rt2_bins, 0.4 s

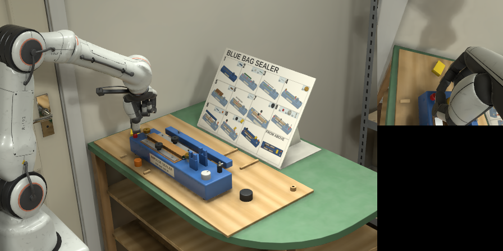R 551 233 92, 1 1 -100, 50 87 2, 0, tips 24 58 154, 27 72 155, 10 64 89, -14 61 79, -31 59 72. Base. Camera -321 -1293 960, 52 73 -44, 80 -60 -5

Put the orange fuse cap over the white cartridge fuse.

0 128 127 132 128 128 124 225 124 92 142 122 164 141 127 126 136 129 125 136 128 125 136 128 128 128
